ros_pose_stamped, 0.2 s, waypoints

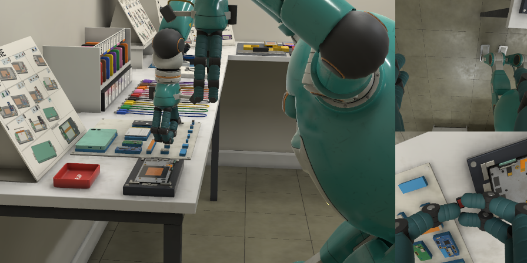R 445 -31 813, 0 0 -100, 25 97 0, 0, tips 0 -10 130, 12 8 132, -12 4 130. L 321 382 1038, 0 0 -100, 0 -100 0, 126, tips 0 75 145, 12 -74 147, -12 -74 147. Base. Camera 249 1468 1251, 8 -96 -26, -100 -9 2
right_pose: {position: {x: 0.4450, y: -0.0307, z: 0.8130}, orientation: {x: 0.126, y: 0.992, z: -0.001, w: 0.001}}
right_gripper: {position: 0.0000}
right_thumb: {thumb_x: 0.0000, thumb_y: -0.0096, thumb_z: 0.1299}
right_index: {index_x: 0.0115, index_y: 0.0083, index_z: 0.1318}
right_middle: {middle_x: -0.0115, middle_y: 0.0040, middle_z: 0.1299}
left_pose: {position: {x: 0.3208, y: 0.3825, z: 1.0384}, orientation: {x: 1.000, y: 0.000, z: 0.000, w: 0.000}}
left_gripper: {position: 0.1261}
left_thumb: {thumb_x: 0.0000, thumb_y: 0.0751, thumb_z: 0.1454}
left_index: {index_x: 0.0115, index_y: -0.0740, index_z: 0.1466}
left_middle: {middle_x: -0.0115, middle_y: -0.0740, middle_z: 0.1466}
base: {forward: 0.0000, left: 0.0000, turn_left: 0.000}

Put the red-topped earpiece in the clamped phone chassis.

right_pose: {position: {x: 0.4472, y: 0.0027, z: 0.8066}, orientation: {x: 0.128, y: 0.992, z: 0.003, w: 0.000}}
right_thumb: {thumb_x: 0.0000, thumb_y: -0.0081, thumb_z: 0.1283}
right_index: {index_x: 0.0115, index_y: 0.0043, index_z: 0.1298}
right_middle: {middle_x: -0.0115, middle_y: 0.0039, middle_z: 0.1299}
left_pose: {position: {x: 0.3210, y: 0.3824, z: 1.0383}, orientation: {x: 1.000, y: 0.000, z: 0.000, w: 0.001}}
base: {forward: -0.0002, left: 0.0000, turn_left: 0.000}
